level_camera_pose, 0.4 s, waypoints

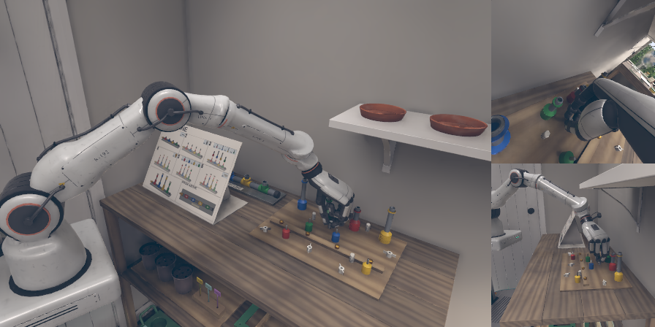R 295 596 862, 0 100 0, 98 0 -19, 2, tips 21 54 177, 34 77 179, 9 77 178, -14 57 93, -30 56 84. Base. Camera 639, 1 41 91, 100 -2 0
R574649466500600500598500481002t500500500i500500500m500500500r500500500l500500500 B500500500

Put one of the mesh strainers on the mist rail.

R573643466500600500598500481000t502507499i499496499m500498499r500501493l501501494
